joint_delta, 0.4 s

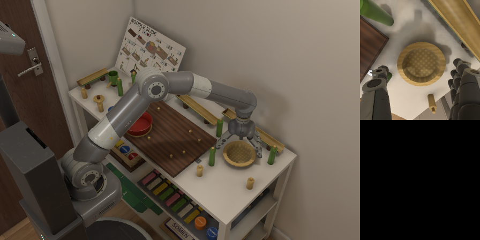R joints 9 46 -20 77 -3 70 1, 674 -245 71, 2 -2 -100, 61 -79 2, 152, tips 0 -92 176, 30 91 178, 0 91 178, -30 90 178. Torso joints 641. Base. Camera -287 -853 1371, 49 50 -71, 71 -70 0

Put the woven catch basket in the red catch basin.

R503504500498504492501500t500500500i500499500m500500500r500500500 B500500500
